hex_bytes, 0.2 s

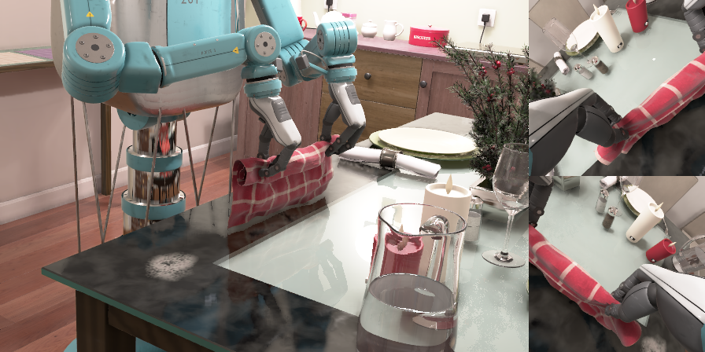R 28 371 1210, -27 92 27, 73 38 -57, 0, tips 16 36 125, 22 50 126, 4 47 126. L 157 371 1370, -32 92 20, -73 -38 58, 0, tips 16 -36 125, 21 -51 126, 4 -48 126. Base. Camera 490, 2 30 95, 100 -6 0

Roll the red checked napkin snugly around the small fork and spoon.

7F577594485B803804FFF8008008008008008008008008007F889A93D7A57FD7FAFFF800800800800800800800800800800800800
